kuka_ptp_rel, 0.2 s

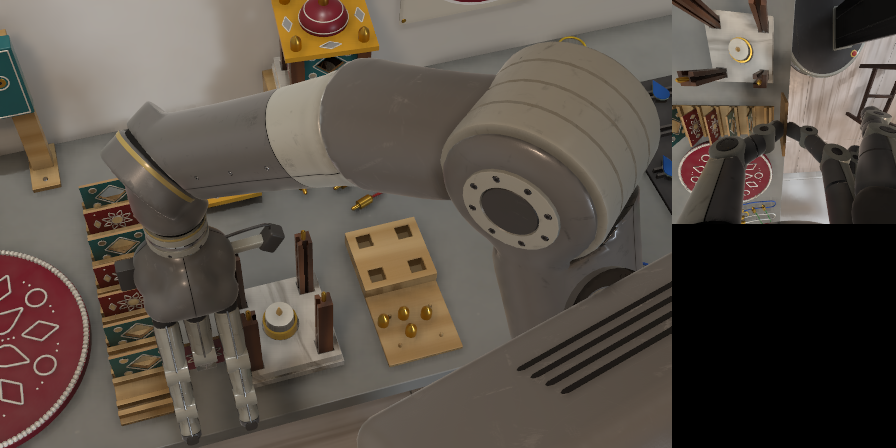R joints -23 11 4 119 -13 63 -159, 422 211 997, -10 3 -99, -97 23 11, 0, tips 0 -11 175, 30 107 171, 0 10 177, -30 106 171. Torso joints 740. Base. Camera -81 334 1931, 50 -29 -82, -49 -87 1

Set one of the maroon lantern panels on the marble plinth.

PTP_REL {A1 3.65, A2 -5.20, A3 -1.72, A4 1.97, A5 -1.52, A6 4.34, A7 -6.46}
